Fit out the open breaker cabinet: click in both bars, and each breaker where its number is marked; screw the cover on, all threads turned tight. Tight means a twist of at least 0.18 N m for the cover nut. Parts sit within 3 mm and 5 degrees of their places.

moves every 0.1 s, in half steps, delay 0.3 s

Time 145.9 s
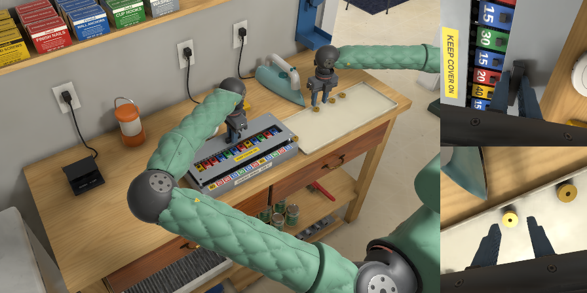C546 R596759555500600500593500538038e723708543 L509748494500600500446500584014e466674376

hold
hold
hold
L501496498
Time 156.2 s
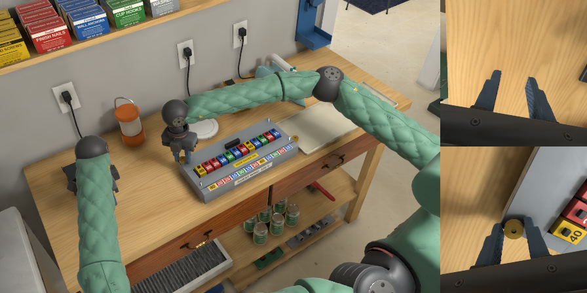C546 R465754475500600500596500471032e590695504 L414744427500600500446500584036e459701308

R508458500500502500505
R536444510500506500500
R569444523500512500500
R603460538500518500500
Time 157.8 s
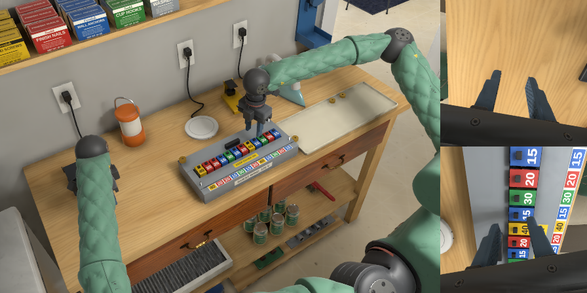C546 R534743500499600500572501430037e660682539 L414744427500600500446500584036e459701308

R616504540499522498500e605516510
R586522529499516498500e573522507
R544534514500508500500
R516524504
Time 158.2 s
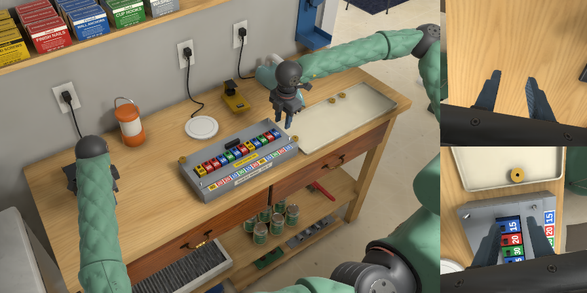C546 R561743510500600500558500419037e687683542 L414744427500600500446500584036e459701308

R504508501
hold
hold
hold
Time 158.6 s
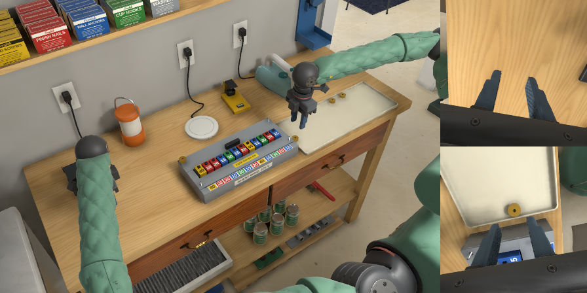C546 R569748513500600500554500416037e693686543 L414744427500600500445500584036e459701308

hold
R502520499
R501546498
R501568498500502500500
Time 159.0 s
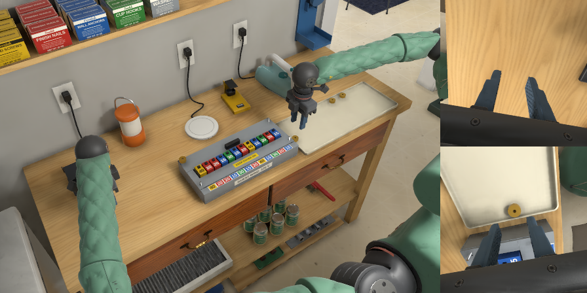C546 R569748513500600500554500416037e693686543 L414744427500600500446500584036e459701308

R502574499e483534511
R502562499500500500500
R504542499500500500478
R504520499
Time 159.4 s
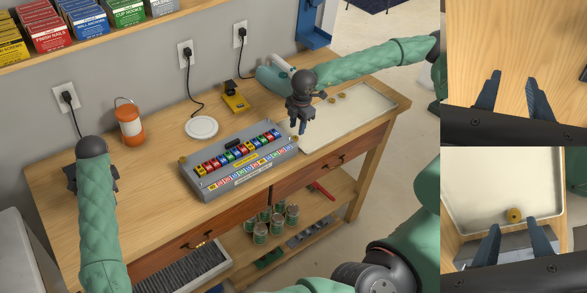C546 R569759512500600500553500415037e691692545 L414744427500600500446500584036e459701308

hold
R502498499
R502494499
R502474499
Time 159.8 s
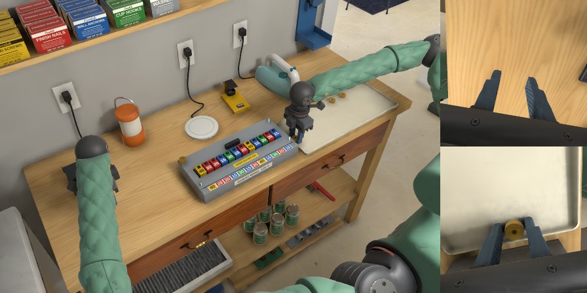C546 R569768512500600500553500415025e690694545 L414744427500600500446500584036e459701308

R502446499
R504416499e497466490
R499400496e492458488
R473404479e459458487
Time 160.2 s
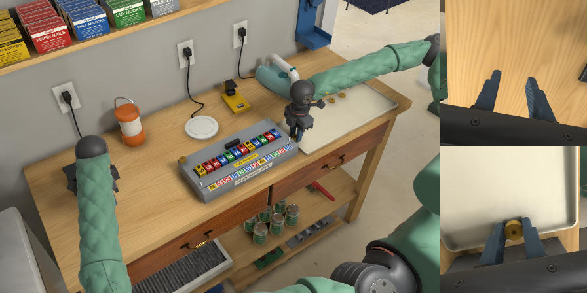C546 R569762513500600500553500415024e691692545 L414744427500600500446500584036e459701308

R444430458e424466489
R419462439e394472488
R407488432500498500500e381482485
R401498427
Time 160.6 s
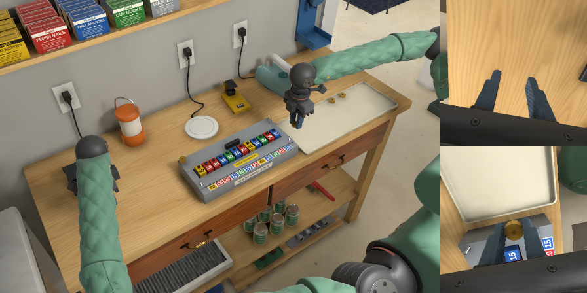C546 R563744508500600500553500415024e685683542 L415744427500600500445500584036e459701308

R403498427
R405498426
R405500426e377498466
R403502427e377498459
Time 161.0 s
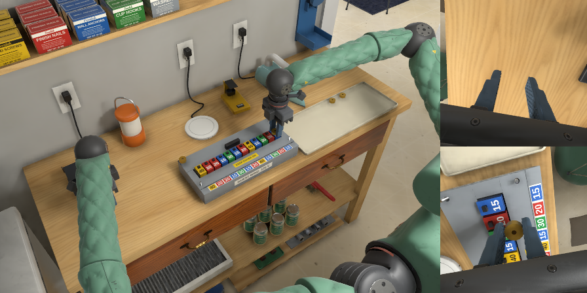C546 R542743493501600500554499416024e660679538 L414744427500600500446500584036e459701308

R401502427e378504455
R401504427e377512451
R404506429e384514447
R406506428
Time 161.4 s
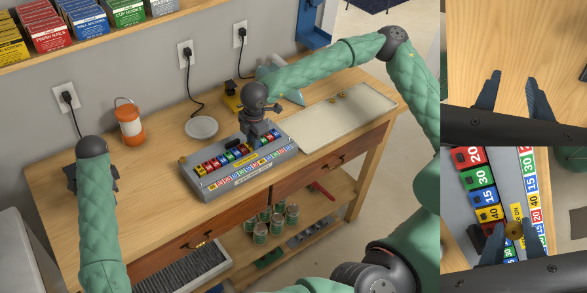C546 R520744477501600500554499416024e636677529 L414744427500600500446500584036e459701308

R403508427
R407506432
R414506436
R435504449
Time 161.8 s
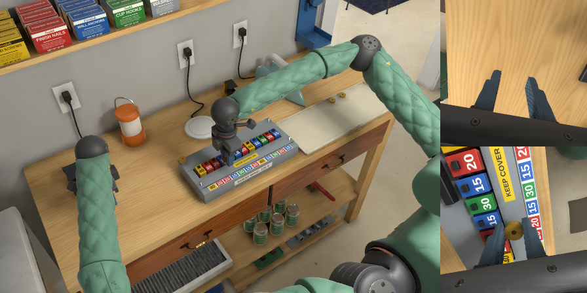C546 R499746462501600500554499416024e613679517 L414744427500600500446500584036e459701308

R456502465
R479498485
hold
hold
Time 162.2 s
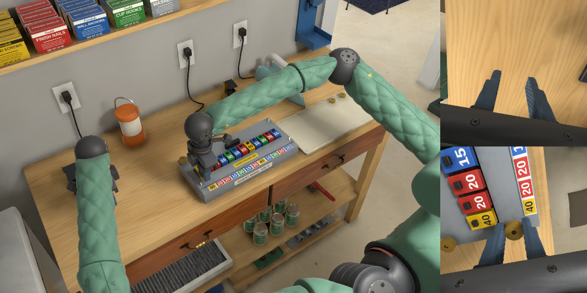C546 R483748450501600500554499416024e598681506 L414744427500600500446500584036e459701309

R504496499
hold
hold
R504498499
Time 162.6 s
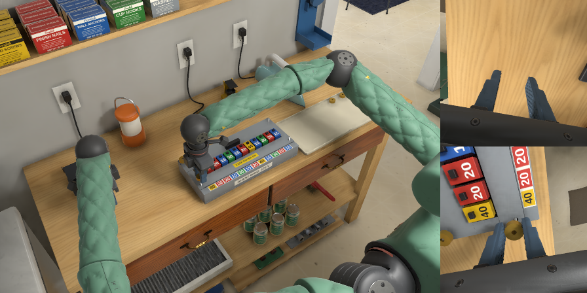C546 R483748450500600500554500416024e597682505 L414744427500600500446500584036e459701308

R504502499
R504506499
R501508498
R502508499
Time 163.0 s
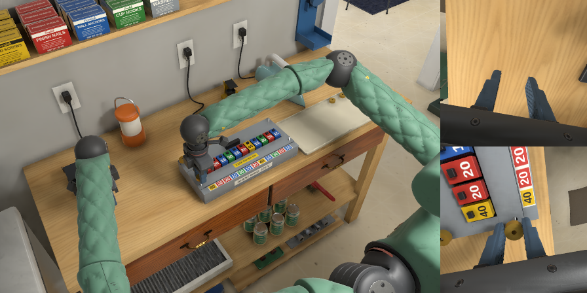C546 R482748450500600500554500416024e597682505 L414744427500600500446500584036e459701308

R504508499e487510491
R504508499
R504508499
R502508499
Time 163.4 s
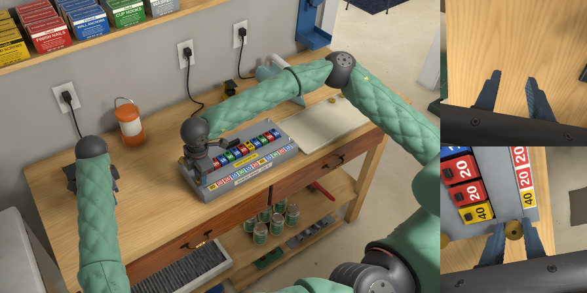C546 R482751449500600500554500416024e597682505 L414744427500600500446500584036e459701308

R502508501
R502508499
R504506499
R502502499
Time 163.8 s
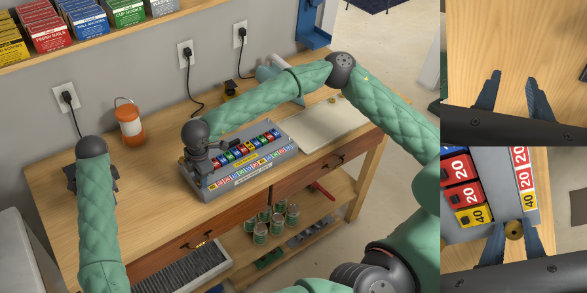C546 R482753449500600500554500416024e596683505 L414744427500600500446500584036e459701309

hold
hold
R502496499
hold
hold
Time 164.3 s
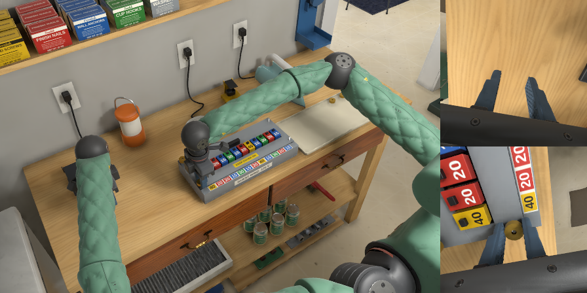C546 R482754449500600500554500416024e596684505 L414744427500600500446500584036e459701309

hold
R504496499
hold
hold
hold
R504496499500500500510
R504496499500500500508
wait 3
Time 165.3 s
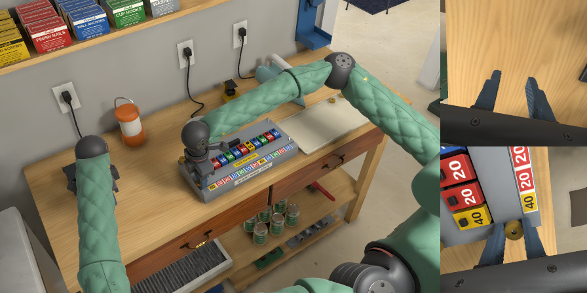C546 R482754449500600500554500416030e596684505 L414744427500600500446500584036e459701308

hold
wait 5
R502482499
R505464503500498500505 L504496501500498500500
R527448521500490500500 L512496507500482500500
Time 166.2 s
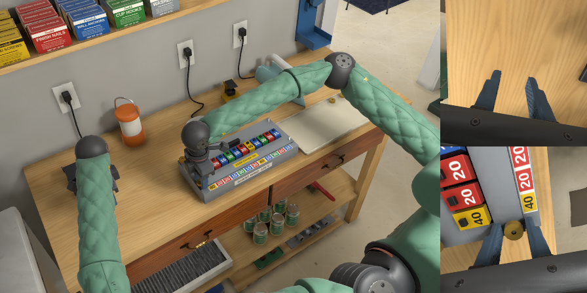C546 R483754449500600500554500416032e596684505 L414744427500600500446500584036e459701309

R553444545501482502500 L522498517500462500500
R579458570501476502500 L536498529500440500500
R598482584500470500500 L544498537500422500500e495484533
R603498588499466498500 L546498541500414500500e496478537
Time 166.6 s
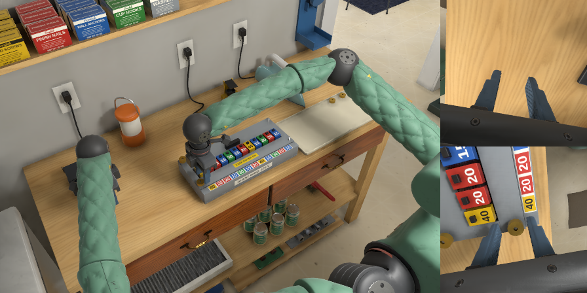C546 R487745454500600500560500420037e603680509 L416744429500600500434500575036e459700310

R601500587499466498500 L543500539500412500500e496480537
R602498589499466498500 L544502537500408500500e496482541
R601496587500466500500 L545500539500410500500e496482541
R603498586500466500500 L545500539502412499500e496480543
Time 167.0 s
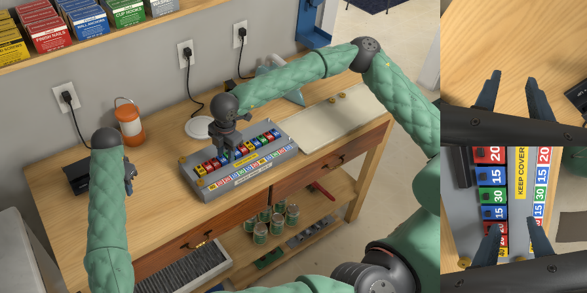C546 R508743473500600500577500436037e624681525 L425745437500600500403500524036e458697315

R603498588500466500500 L547500540502410499500e498478542
R601498587499468498500 L547498538500412500500e499480544
R603496588501466498500e604526534 L546498541500410500500e500476548
R601496587502466499500e602526528 L546500541500410500500
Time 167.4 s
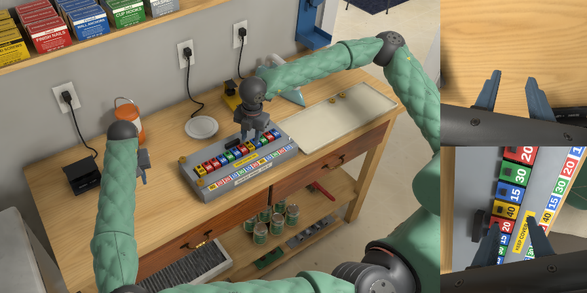C546 R530743492499600500591501458037e649685537 L434746446500600500409500459036e458692320

R603496588500466500500e607530524 L547502540500408500500e494498550
R604498590499466498500e606532519 L547500540500408500500e492506550
R602498591499466498500e604532513 L545502539500408500500e496494551
R600498585500468500500e598532508 L545498539500412500500e503478553
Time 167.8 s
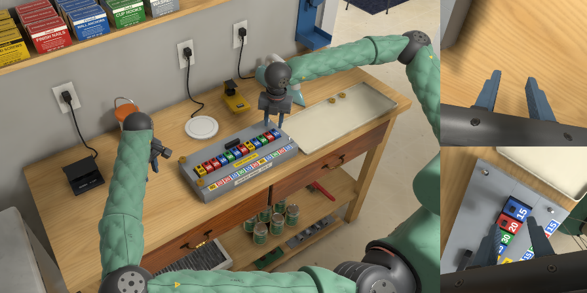C546 R551743511499600500598501481037e674690544 L444746455500600500453500412036e458688328

R606496589502466499500e601534503 L547500540500408500500e504476555
R603496588502466499500e594532499 L547498540500410500500e506474557
R602498589500466500500e590530494 L545500539502410499500e508472554
R601500587499466498500e585530491 L543500539502412499500e508474556
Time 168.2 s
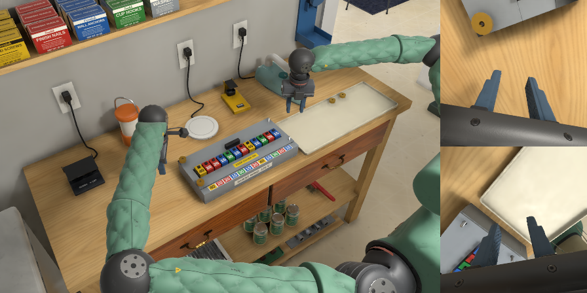C546 R573743530500600500600500507037e699696545 L453747463500600500519500402036e458685336

R601498587500466500500e582530488 L542502536500416500500e509476560
R601500587502466499500e577530485 L534500530500432500500e509480552
R601504587502468499500e570530483 L525498520500452500500e508484539
R589530576500470500500e562536486 L514498511500474500500
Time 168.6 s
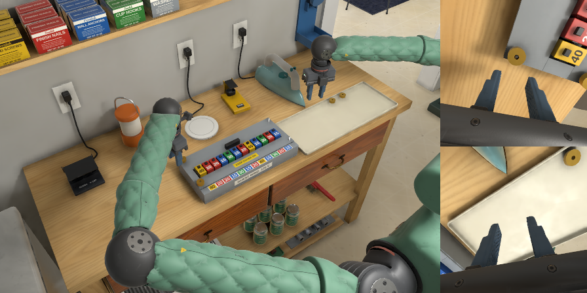C546 R594743549500600499595501532037e720702543 L462748472500600500575500433036e460679345

R570560559500476500500e545540491
R544572537501486498500e524538497
R517560514502494499500e502522501
R502534501e493514504
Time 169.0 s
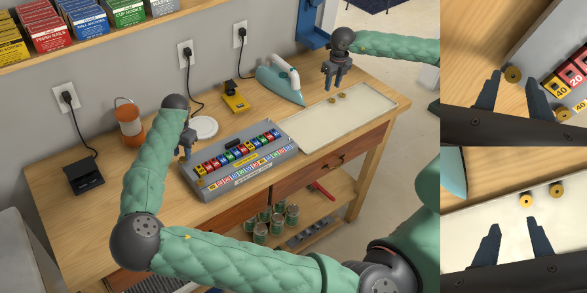C546 R613750566499600499586501551037e736709539 L466748475499600500588500452036e462676349

R499508498 L501496496
hold
hold
hold
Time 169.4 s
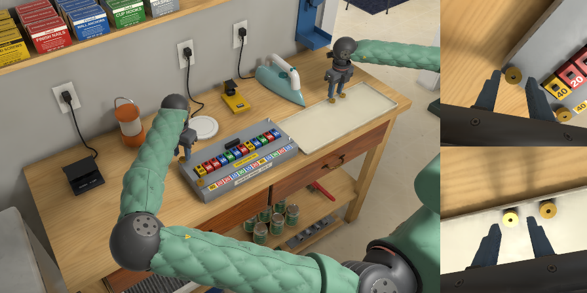C546 R615759568500600500584500554037e739712538 L465748475500600500587500451036e462676349

hold
R498498499 L499498498
R497498497 L499498496
hold
hold
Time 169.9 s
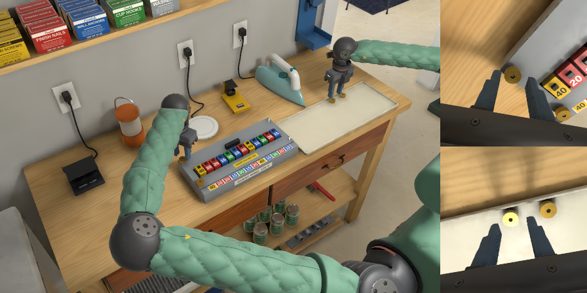C546 R615759568500600500584500554037e738712538 L465748475500600500587500451036e462676349

hold
R499516496 L500518500
R496534495 L500538500500500500479
R497540497 L499532498
R497532497500500500478
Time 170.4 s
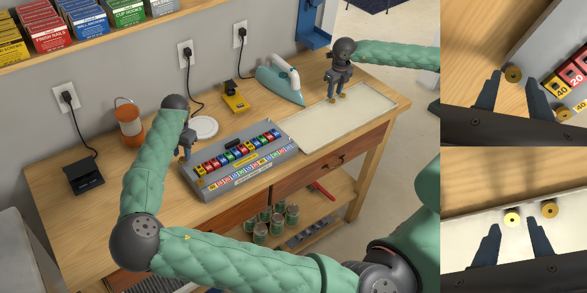C546 R615759568500600500584500554037e738713538 L465748475500600500587500451036e461677349

R501516498 L501500498
R501502498
hold
hold
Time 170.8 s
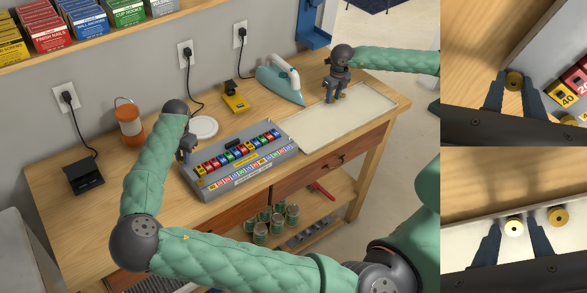C546 R614767568500600500584500554037e738715539 L465753475500600500587500451023e461678349

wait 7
R501494498
R501472498
R499446498
R499416498e482470503
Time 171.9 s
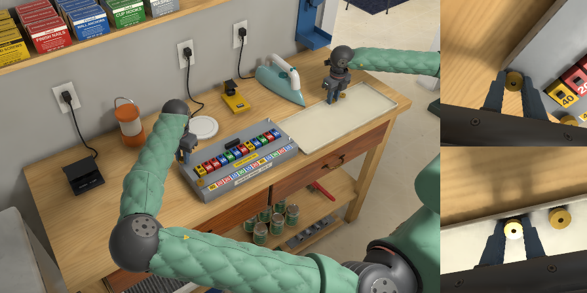C546 R614767568500600500584500554024e738715539 L465753475500600500587500451023e461678349

R496400493500498500500e478464504
R476404468500486500500e465464508
R452432437499472498500e448470515
R433464414499462498500e431478521
